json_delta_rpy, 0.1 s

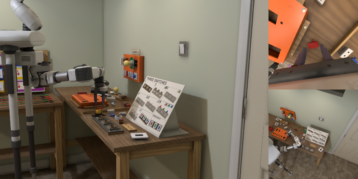R 602 151 896, 0 0 -100, 90 -44 0, 46. Base. Camera 688 -1881 1348, 8 98 -17, 100 -8 1

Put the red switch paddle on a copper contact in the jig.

{"arm": {"position": {"x": 0.0, "y": -0.1, "z": -5.8}, "grip": 0.47}}
